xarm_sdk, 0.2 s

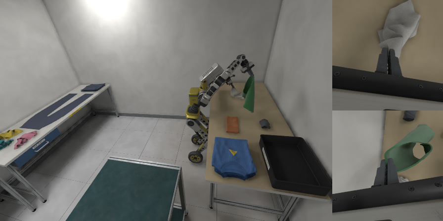R 504 -92 1286, 57 1 -82, -77 -35 -53, 3. L 409 395 934, 56 3 -83, 4 -100 0, 4. Base. Camera 148 -1687 1913, -29 79 -54, 96 26 -13
right.set_servo_cartesian([503.6, -92.1, 1286.5, -147.2, -11.2, -72.4])
right.set_gripper_position(22)
left.set_servo_cartesian([408.9, 395.0, 933.9, -179.8, -34.0, 2.4])
left.set_gripper_position(30)
base.move(0.0, 0.0, 0.0)

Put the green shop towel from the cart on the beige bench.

right.set_servo_cartesian([503.8, -86.1, 1281.5, -147.7, -12.6, -70.8])
right.set_gripper_position(12)
left.set_servo_cartesian([392.3, 398.5, 912.1, -179.7, -32.5, 1.8])
left.set_gripper_position(11)
base.move(-0.1, -0.1, 0.0)
